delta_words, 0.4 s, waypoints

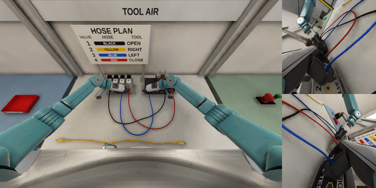R 60 583 416, -12 94 31, -99 -12 0, 9, tips 18 30 106, 17 65 108, 6 43 74. L -136 581 414, 12 94 32, -99 12 0, 9, tips 18 -30 106, 18 -64 107, 7 -43 74. Base. Head 0 56. Camera 635, 0 82 57, 100 0 0

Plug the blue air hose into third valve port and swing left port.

R right 0 close 7t500505500i501494500m500500500 L right 0 close 7t500495500i501505500m500500500 B500500500
